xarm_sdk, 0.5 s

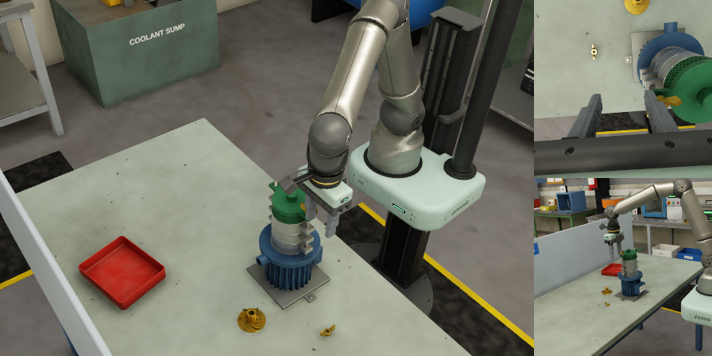R 509 168 279, 0 0 -100, -6 -100 0, 51. Base. Camera 1121 710 1117, -49 -57 -66, -76 65 1
arm.set_servo_cartesian([509.2, 167.8, 279.4, 179.8, -0.2, -3.6])
arm.set_gripper_position(391)
base.move(0.0, 0.0, 0.0)

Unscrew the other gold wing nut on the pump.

arm.set_servo_cartesian([483.2, 145.8, 280.8, 179.9, 0.0, -3.7])
arm.set_gripper_position(388)
base.move(0.0, -0.1, 0.0)
